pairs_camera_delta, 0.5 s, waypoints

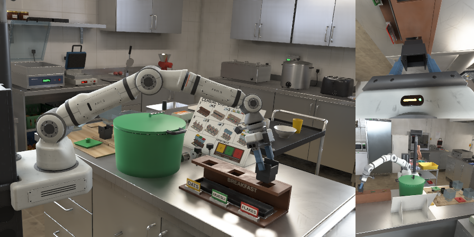R 317 165 1288, 24 97 -5, 70 -14 70, 58. Base. Camera 641, 5 -97 -25

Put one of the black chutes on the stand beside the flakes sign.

position x=+1 y=+7 z=+0 rotation rx=+0.1 ry=+0.0 rz=-0.2 grip=-10 | base forward=+0 left=+0 turn_left=+0.0
